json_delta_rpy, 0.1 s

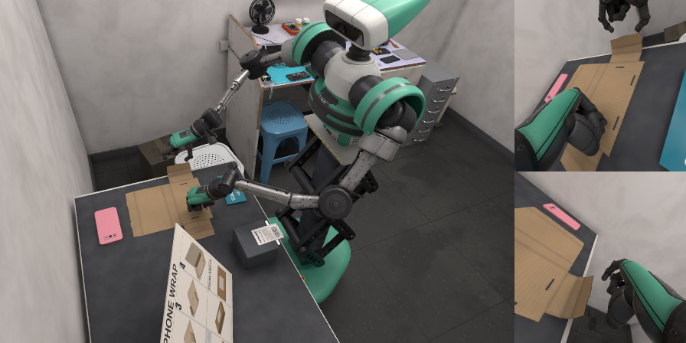R 555 -224 51, 22 -3 -97, 97 -7 22, 39, tips 15 10 116, 15 84 117, 6 44 74, -10 40 66, -21 39 60. L 533 9 15, 0 -2 -100, -77 64 -2, 0, tips 21 -44 80, 18 -46 124, 6 -44 75, -10 -40 66, -22 -39 60. Base. Camera 748 801 995, -34 -64 -69, -91 40 9

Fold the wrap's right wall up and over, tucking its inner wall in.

{"right": {"position": {"x": 0.2, "y": 1.0, "z": -4.7}, "rotation": {"roll": 0.0, "pitch": 0.4, "yaw": 1.1}}}
